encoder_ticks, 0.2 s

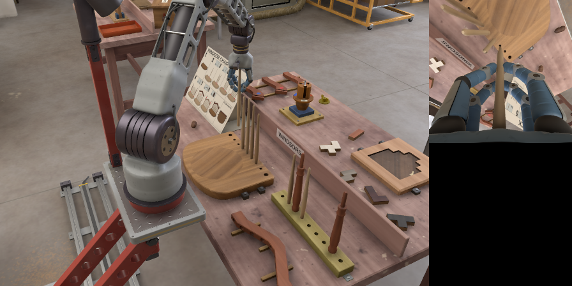R joints -40 41 87 0 51 -100, 665 408 309, 1 2 -100, -77 64 0, 7, tips 18 -12 146, 18 11 147, -18 5 145, -18 -5 145. Torso joints 564. Base. Camera -4 -823 1012, 34 75 -57, 91 -42 -2
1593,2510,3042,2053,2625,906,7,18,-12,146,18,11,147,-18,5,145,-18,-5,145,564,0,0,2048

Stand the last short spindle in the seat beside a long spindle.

1595,2545,3050,2054,2578,904,0,18,4,139,19,-14,134,-18,-13,135,-18,15,134,564,0,0,2048
